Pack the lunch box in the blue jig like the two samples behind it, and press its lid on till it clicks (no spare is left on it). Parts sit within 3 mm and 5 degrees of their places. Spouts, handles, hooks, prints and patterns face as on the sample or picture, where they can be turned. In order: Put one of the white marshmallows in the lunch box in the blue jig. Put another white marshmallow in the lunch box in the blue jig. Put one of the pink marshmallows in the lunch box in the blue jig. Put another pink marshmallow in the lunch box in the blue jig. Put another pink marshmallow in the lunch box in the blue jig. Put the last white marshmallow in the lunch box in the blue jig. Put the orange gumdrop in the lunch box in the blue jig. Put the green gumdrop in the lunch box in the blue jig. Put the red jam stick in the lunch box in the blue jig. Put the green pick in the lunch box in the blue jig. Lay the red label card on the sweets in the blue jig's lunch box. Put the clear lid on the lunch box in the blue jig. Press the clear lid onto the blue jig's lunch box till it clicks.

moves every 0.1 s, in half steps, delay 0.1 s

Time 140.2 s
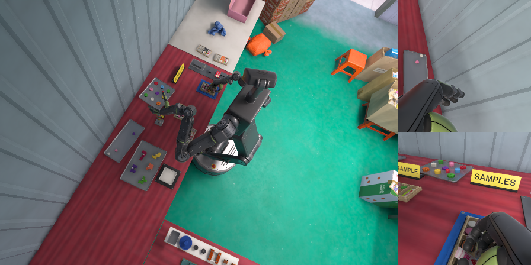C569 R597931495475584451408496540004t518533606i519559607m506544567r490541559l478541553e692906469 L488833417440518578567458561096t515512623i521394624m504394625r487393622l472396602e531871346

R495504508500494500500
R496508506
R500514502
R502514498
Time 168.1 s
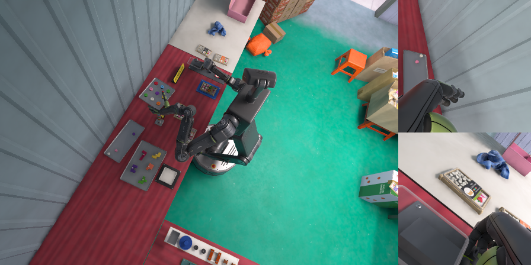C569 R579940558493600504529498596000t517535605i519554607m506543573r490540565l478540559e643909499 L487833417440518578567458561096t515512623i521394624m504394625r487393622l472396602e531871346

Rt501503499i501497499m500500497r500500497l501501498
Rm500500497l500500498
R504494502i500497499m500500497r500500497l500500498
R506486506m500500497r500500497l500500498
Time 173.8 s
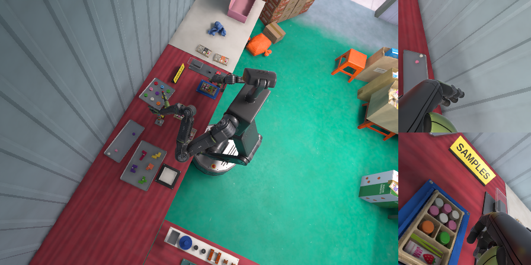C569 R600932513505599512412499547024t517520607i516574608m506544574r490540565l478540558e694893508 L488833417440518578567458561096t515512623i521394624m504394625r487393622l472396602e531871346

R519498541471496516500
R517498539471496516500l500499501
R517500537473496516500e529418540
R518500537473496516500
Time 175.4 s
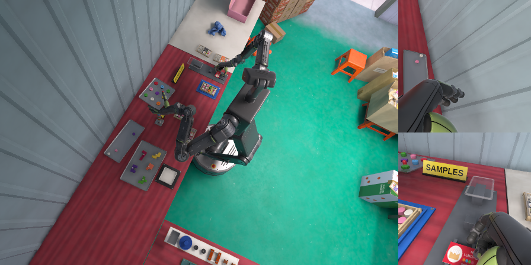C569 R610933539474585453410497543024t517520606i516574608m506544574r490540566l478539559e667824548 L487833417440518578567458561096t515512623i521394624m504394625r487393622l472396602e531871346

Re498512502
R500498502500500500500
R502498498
hold
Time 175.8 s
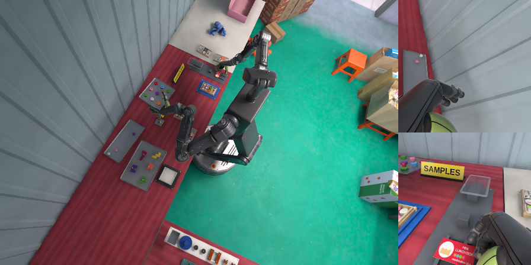C569 R611935542473583451410496543024t517520606i516574608m506544574r490540566l478539559e665826548 L488833417440518578567458561096t515512623i521394624m504394625r487393622l472396602e531871346

R502486498
R502466498
R500452498
R500448498
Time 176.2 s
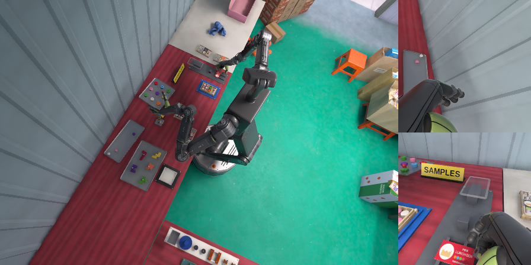C569 R611932542473583451410497543024t517520606i516574608m506544574r490540566l478539559e666823548 L488833417440518578567458561096t515512623i521394624m504394625r487393622l472396602e531871346

R500460498
hold
R502496498
hold
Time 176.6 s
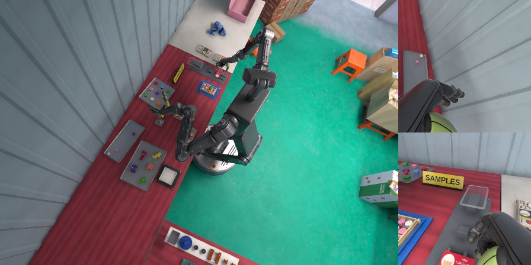C569 R611924542474583451410497543024t517520606i516574608m506544574r490540566l478539559e666816546 L488833417440518578567458561096t515512623i521394624m504394625r487393622l472396602e531871346

hold
hold
hold
R498496496
hold
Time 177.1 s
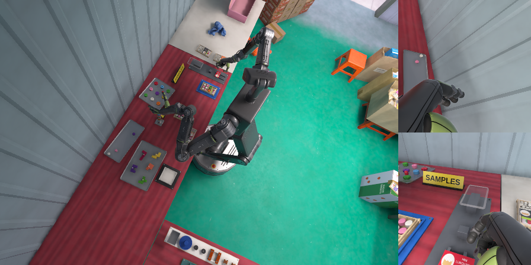C569 R611924542474583451410497543024t517520606i516574608m506544574r490540566l478539559e666816546 L488833417440518578567458561096t515512623i521394624m504394625r487393622l472396602e531871346

hold
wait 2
R500500502502502502500
R496502506504502502500
R495504512508504501500e526512498
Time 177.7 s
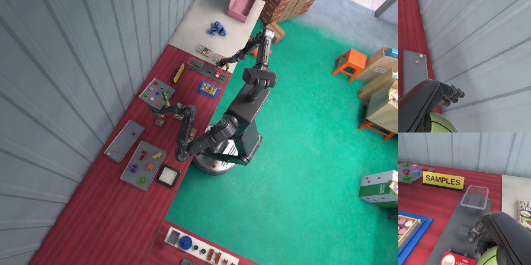C569 R611924542473583451410496543024t517520606i516574608m506544574r490540566l478539559e667816546 L488833417440518578567458561096t515512623i521394624m504394625r487393622l472396602e531871346

R493506516512508499500e538520497
R491506523514510501500e548524495
R490506527516510499500e552530493
R490508531516512499500e561536488
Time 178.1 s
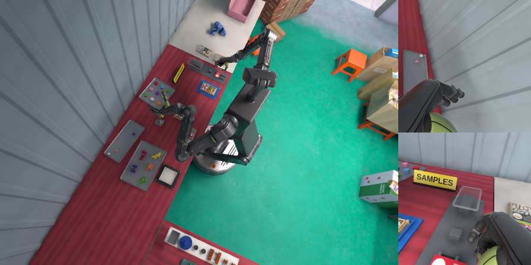C569 R609926546470586459412492547024t517520606i516574608m506544574r490540566l478539559e674820546 L488833417440518578567458561096t515512623i521394624m504394625r487393622l472396602e531871346

R490506533516512499500e561546486
R492506535516514497500e567556480
R494504532514514495500e567562476
R496502528510514493500e564572470
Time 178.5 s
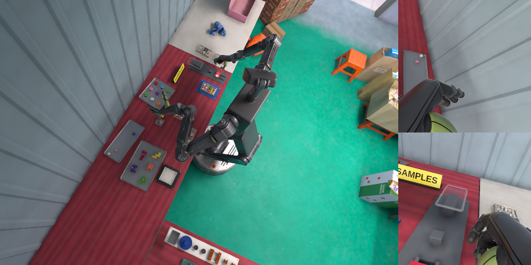C569 R607928554469591472416488554024t517520606i516574608m506544574r490540566l478539559e687829543 L488833417440518578567458561096t515512623i521394624m504394625r487393622l472396602e531871346

R500500528507512491500e560580464
R503500522505510492500e553588458
R505500512499508492500e545596453
R508498505496506494500e535596450
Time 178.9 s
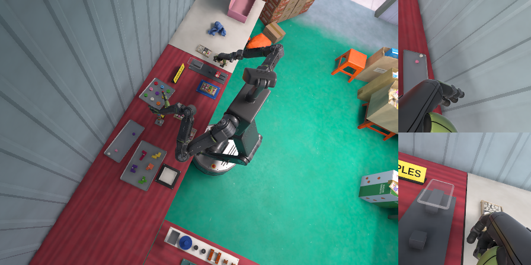C569 R606929560472594480421489560024t517520606i516574608m506544574r490540566l478539559e699845535 L488833417440518578567458561096t515512623i521394624m504394625r487393622l472396602e531871346

R510496495494502494500e525594448
R511496485490498497500e513592447
R509496477488494499500e502592446
R508496473488490501500e492586446
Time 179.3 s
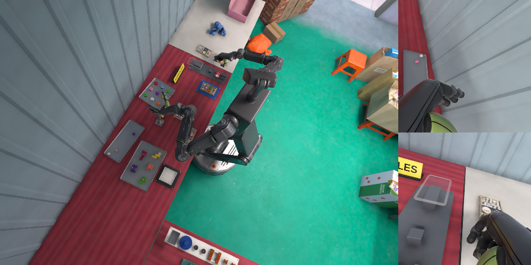C569 R608929560475594475422496562024t517520606i516574608m506544574r490540566l478539559e705866524 L488833417440518578567458561096t515512623i521394624m504394625r487393622l472396602e531871346

R508496467486488503500e484582447
R508494463486486505500e479574449
R505494462486484507500e475566454
R503494462486484507500e471558458
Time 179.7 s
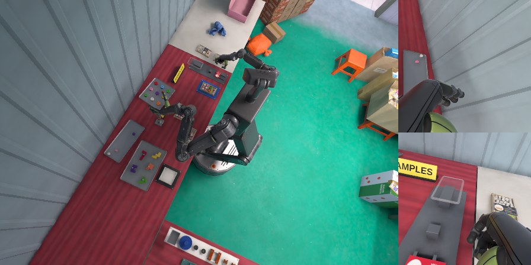C569 R610928554475591466418499557024t517520606i516574608m506544574r490540566l478539559e702883512 L488833417440518578567458561096t515512623i521394624m504394625r487393622l472396602e531871346

R504494464489484509500e471548462
R504494468493486509500e476538468
R502496472494488506500e478532473
R503496478494492506500e481524479
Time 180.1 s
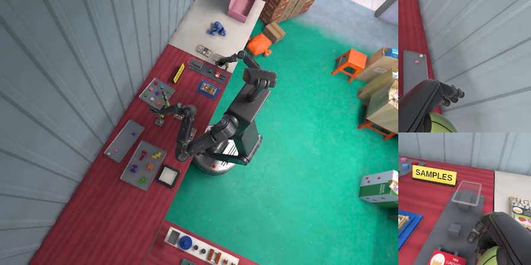C569 R611927545474585454411498546024t517520606i516574608m506544574r490540566l478539559e696894504 L488833417440518578567458561096t515512623i521394624m504394625r487393622l472396602e531871346

R501494486496494504500e487516487
R501496492498496502500e492508495
hold
hold
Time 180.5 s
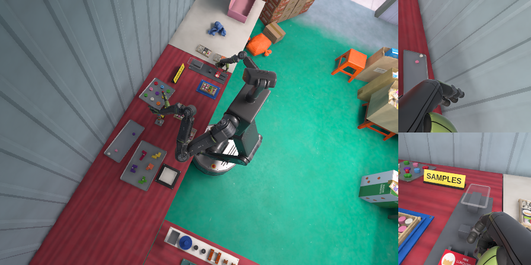C569 R611926541474583451409497542024t517520606i516574608m506544574r490540566l478539559e693898501 L488833417440518578567458561096t515512623i521394624m504394625r487393622l472396602e531871346

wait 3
R502500500
hold
hold
R500518500t500499500i500502500
R502536500t500498500
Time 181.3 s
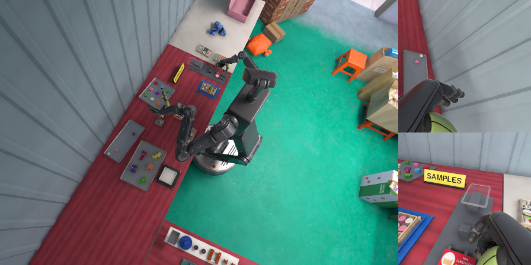C569 R611927542474583451409496542024t517520606i516574608m506544574r490540566l478539559e693898501 L488833417440518578567458561096t515512623i521394624m504394625r487393622l472396602e531871346

R502540500498500500500i500501500
R500534500
R500520498
hold
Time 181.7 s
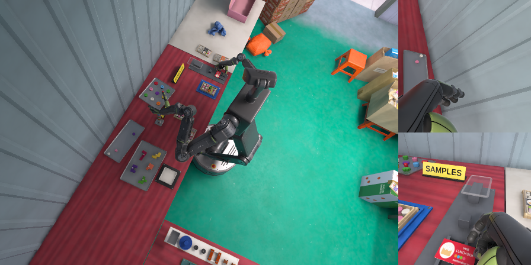C569 R611935541474582450409497542027t517518606i516576608m506544574r490540566l478539559e692900499 L488833417440518578567458561096t515512623i521394624m504394625r487393622l472396602e531871346

hold
hold
R491498491
R483498483
R481502481
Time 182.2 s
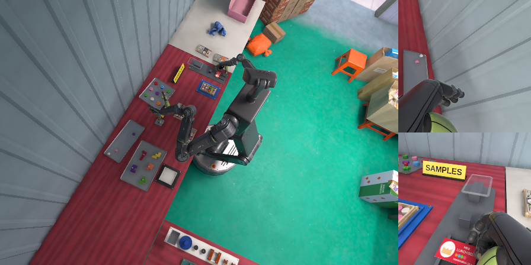C569 R611935541474583450409497542027t517518606i516576608m506544574r490540566l478539559e692900499 L488833417440518578567458561096t515512623i521394624m504394625r487393622l472396602e531871346

R485506485
R491510491
R498512496
hold
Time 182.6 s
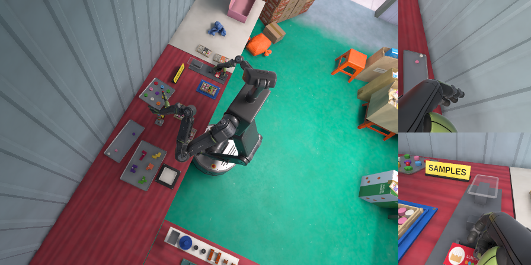C569 R607937538474583450409497542027t517518606i516576608m506544574r490540566l478539559e690901497 L488833417440518578567458561096t515512623i521394624m504394625r487393622l472396602e531871346

R500502500t499500500
Rt499505500i500495500
hold
Rt500505500i501495500
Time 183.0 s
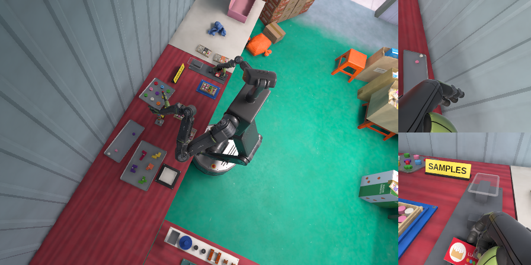C569 R607938538474583450409497542026t517518607i516575608m506544574r490540566l478539559e690902497 L488833417440518578567458561096t515512623i521394624m504394625r487393622l472396602e531871346

Ri500498500
Ri500499500
hold
Rt499498500i500499500
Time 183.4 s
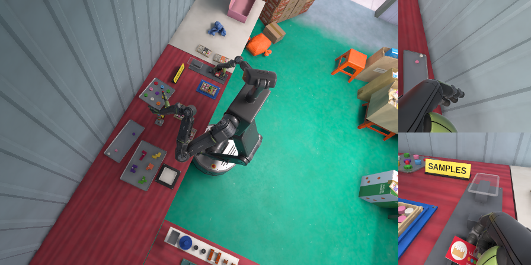C569 R607938538474583450409497542019t518523607i517570608m506544574r490540566l478539559e690902497 L488833417440518578567458561096t515512623i521394624m504394625r487393622l472396602e531871346

Rm500500499r500500499l501500499
hold
R502498496
R502498494m500500499
